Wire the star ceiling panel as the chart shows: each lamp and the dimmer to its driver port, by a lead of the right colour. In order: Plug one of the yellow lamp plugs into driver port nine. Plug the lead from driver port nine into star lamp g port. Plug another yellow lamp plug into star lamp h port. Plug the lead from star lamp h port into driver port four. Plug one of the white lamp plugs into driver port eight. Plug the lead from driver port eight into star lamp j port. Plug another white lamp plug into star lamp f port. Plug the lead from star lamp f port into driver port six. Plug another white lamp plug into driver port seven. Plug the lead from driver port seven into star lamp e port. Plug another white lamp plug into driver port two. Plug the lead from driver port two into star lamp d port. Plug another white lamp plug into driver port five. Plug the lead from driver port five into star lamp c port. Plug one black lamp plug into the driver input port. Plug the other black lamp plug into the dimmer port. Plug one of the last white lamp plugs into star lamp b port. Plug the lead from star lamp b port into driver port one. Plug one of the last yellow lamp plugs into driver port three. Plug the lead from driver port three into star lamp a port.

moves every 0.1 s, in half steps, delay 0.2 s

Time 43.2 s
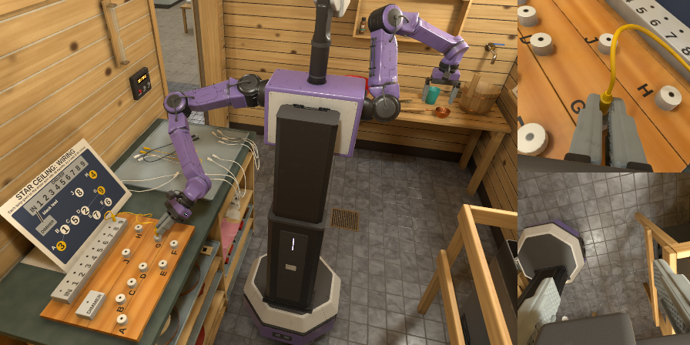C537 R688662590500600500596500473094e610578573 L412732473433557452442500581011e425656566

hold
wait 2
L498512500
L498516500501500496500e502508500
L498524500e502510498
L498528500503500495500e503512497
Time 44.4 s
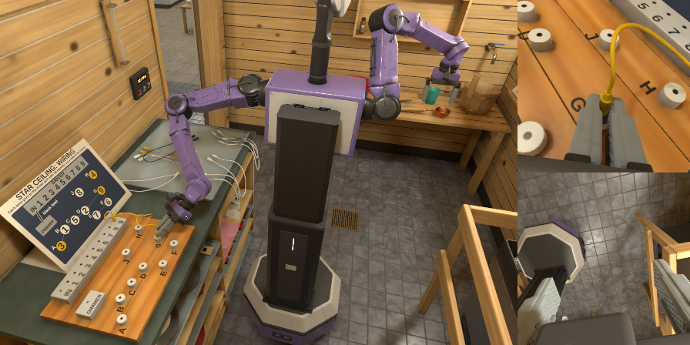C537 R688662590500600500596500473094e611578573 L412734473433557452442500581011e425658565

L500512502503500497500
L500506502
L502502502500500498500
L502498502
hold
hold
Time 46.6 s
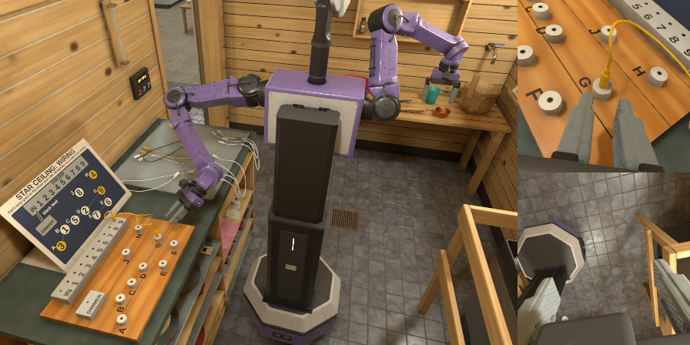C537 R687662590500600500596500473094e610578573 L424725482434558452441500581023e424653572

hold
hold
hold
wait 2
L496480507505498497500
L490458516511496494500
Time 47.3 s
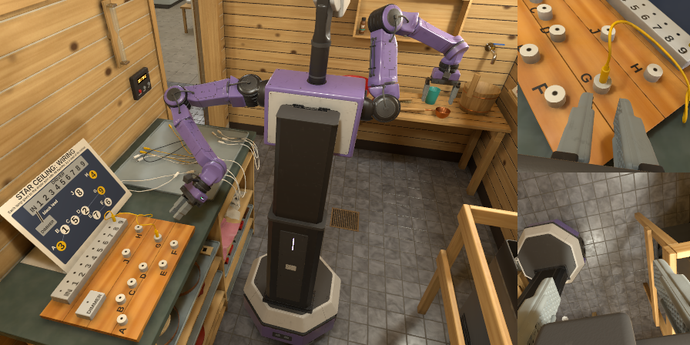C537 R687662590500600500596500473094e610578573 L427722483434558452442500581023e424653573

L477426532521494486500
L467408546531490478500
L458410558539486472500
L455424564542482466500
L452444569545480463500
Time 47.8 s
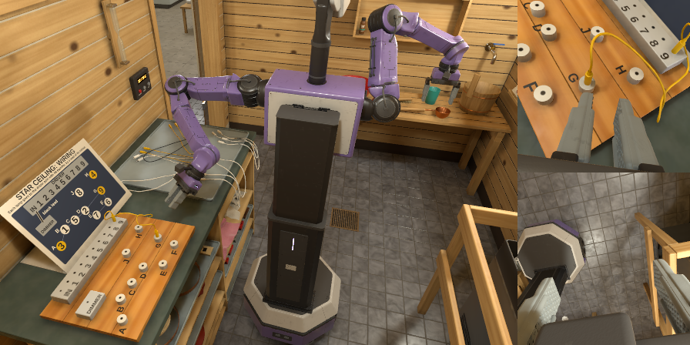C537 R687662590500600500596500473094e610578573 L422709490442571460438493578023e425643586

L449458573546478459500
L444474580547474453500
L440486587548472449500e513480525
L437494601547468443500e508486518
L440496616543464442500e507488514
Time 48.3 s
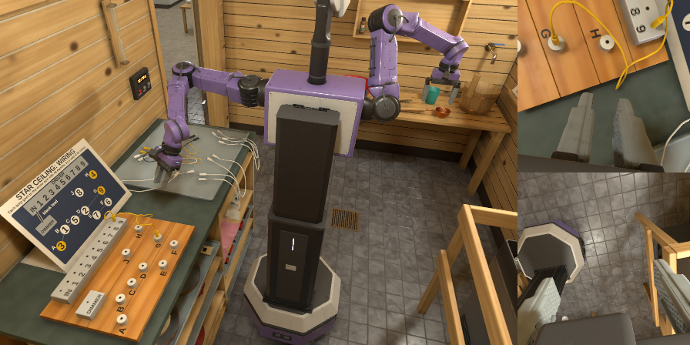C537 R687662590500600500596500473094e610578573 L411701505471594481424490564023e429637599

L450496634532462446500
L465498650519462451500
L477498663509466459500
L483498668502468464500
L487500669499470469500
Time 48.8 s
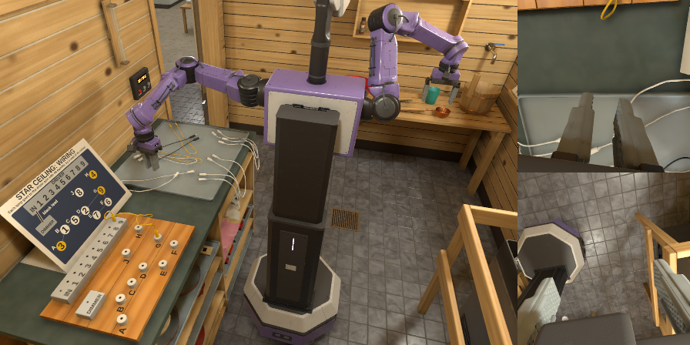C537 R687662590500600500596500473094e611578573 L401701532509600499409508541023e433634607

L489500670496470472500
L489500670497472475500
L489500670496472479500
L491500670498472483500
L491500672499470487500
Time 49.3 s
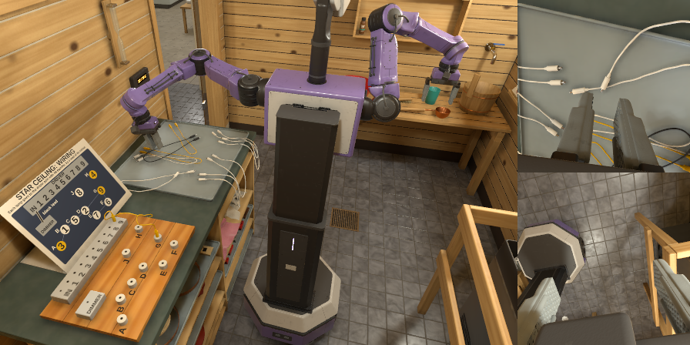C537 R687662590500600500596500473094e611578573 L398700567528596501406527522023e444632622

L491500672500470492500
L488500674501470496500
L488500674502470502500
L490502674503468507500
L490502674506468511500
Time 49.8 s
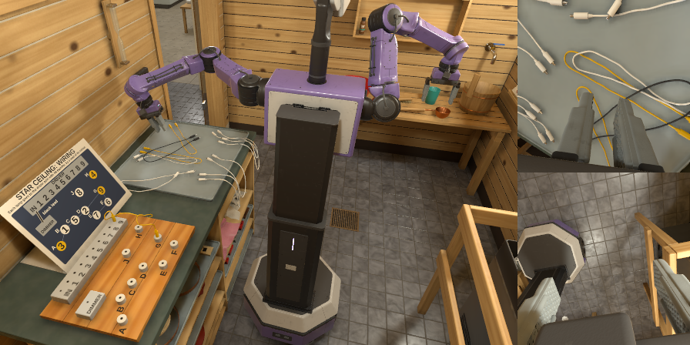C537 R687662590500600500596500473094e611578573 L396700601532595505405532501023e455634630

L492502674507468516500
L490510674510468519500
L491520672513468523500
L492538668515468526500
L491554664516468528500
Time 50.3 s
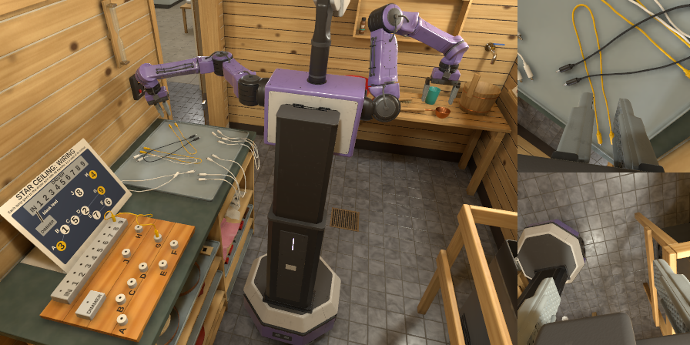C537 R687662590500600500596500473094e611578573 L394701636519597514404521480023e467643637

L492572658518468529500
L492586650518470529500
L494600640520472529500
L493606625519474527500
L495596595516480520500
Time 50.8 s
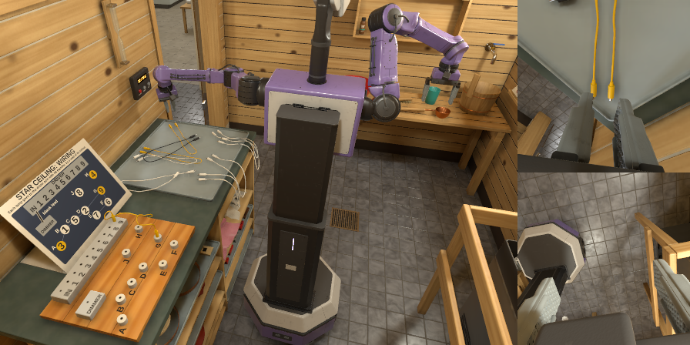C537 R687662590500600500596500473094e611578573 L391716668495597525408506462023e476661638

L498576565513486513500
L499548534
hold
hold
L500502502502500502500
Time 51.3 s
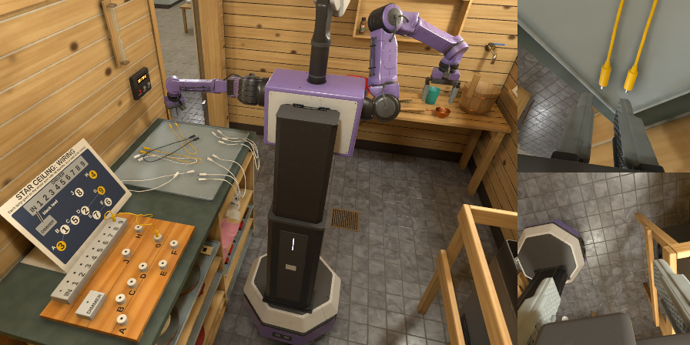C537 R687662590500600500596500473094e611578573 L391730681484594531412500453023e478668636

hold
hold
hold
L499516504511500506500
L499530506524500511500
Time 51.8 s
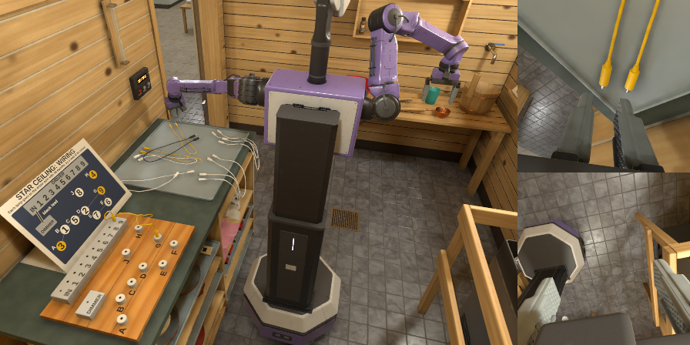C537 R687662590500600500596500473094e611578573 L391731681483593532412500453023e479668636

L498538508533500517500
L494536507537500518500
L496532507535498518500
L495528505533498517500
L497530503525498516500
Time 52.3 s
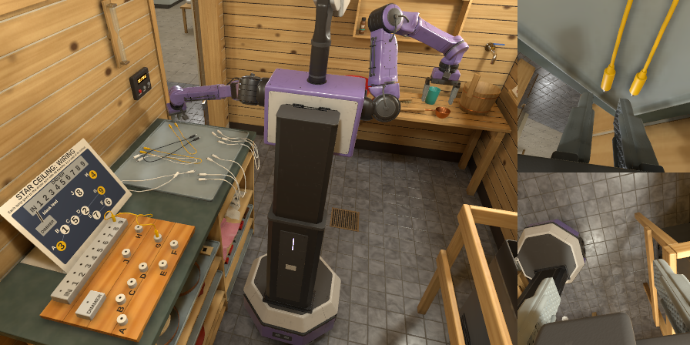C537 R687662590500600500596500473094e611578573 L390737683475584548412500453023e483671636

L496534501518498512500
L498532502511500506500e501524488
L500528502
L500518500
hold
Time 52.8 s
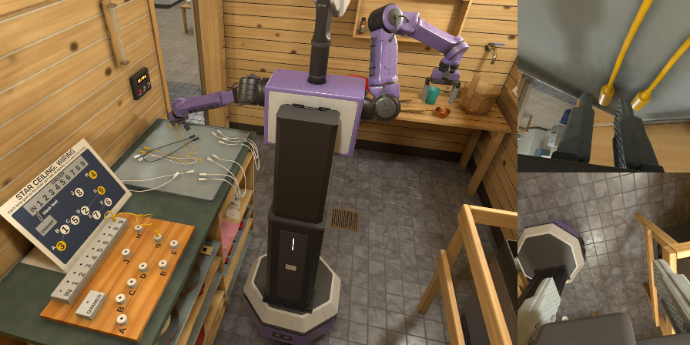C537 R687662590500600500596500473094e611578573 L389744683468573560412500453023e485677633

hold
L500500498500500500477
hold
hold
hold
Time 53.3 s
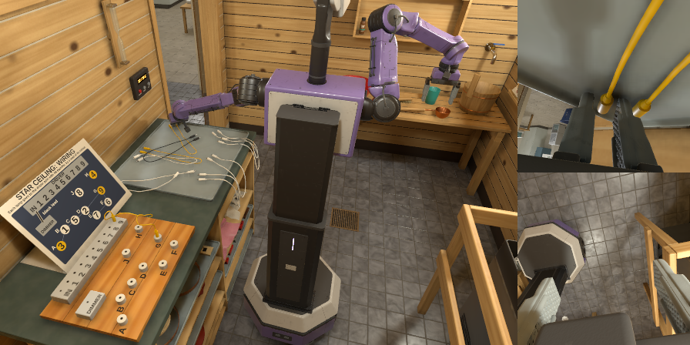C537 R687662590500600500596500473094e610578573 L390745683468573560412500453011e485677633

hold
hold
hold
L500480500
L501456496
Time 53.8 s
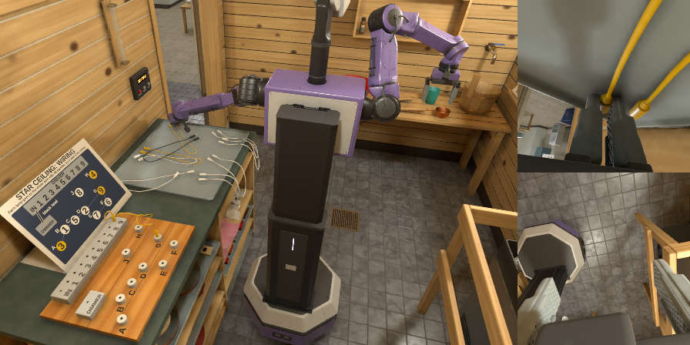C537 R687662590500600500596500473094e610578573 L390745683468573560412500453011e485677633

L501422476494500501500
L501398447485502501500e529474517
L500390414478504499500e526478514
L502394390472506498500e518482510
L500406371468506497500e507486508
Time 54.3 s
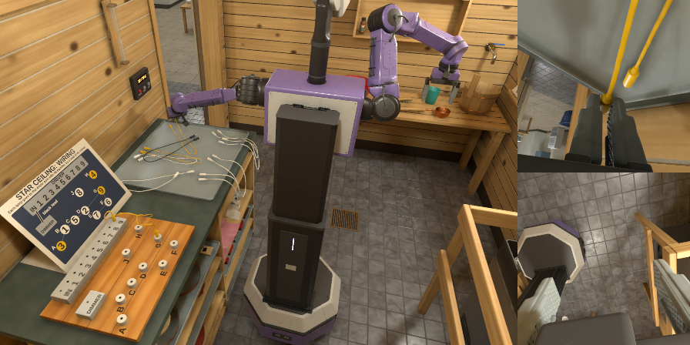C537 R687662590500600500596500473094e610578573 L390732678468576557412497453011e488674635

L500418361464506498500e497490503
L500436349462506498500e487494501
L502452341460508497500e480496500
L504470335458508495500e472500498
L502482331456510494500e466502495
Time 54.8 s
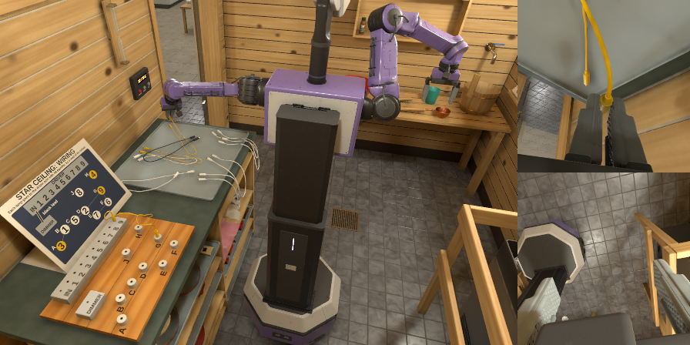C537 R687662590500600500596500473094e610578573 L390714648470588537409486460011e489671637

L501492328454510494500e462504494
L501496328454510494500e459504491
L501500326455510492500e454506488
L503500327455510492500
L503500327455510492500
